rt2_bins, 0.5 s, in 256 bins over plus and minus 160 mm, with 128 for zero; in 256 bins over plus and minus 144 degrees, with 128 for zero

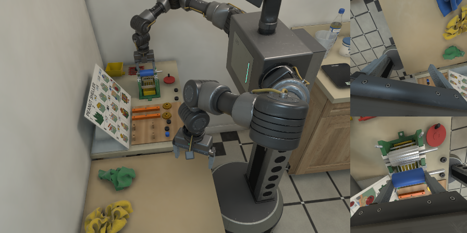R 518 -456 160, 0 0 -100, -100 6 0, 79. L 400 339 314, 1 0 -100, 84 -54 1, 110. Base. Camera 508 874 1059, -7 -71 -70, -99 16 -6

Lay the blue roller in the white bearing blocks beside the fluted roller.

0 128 129 111 128 128 128 94 128 128 128 128 128 128 0 128 128 128
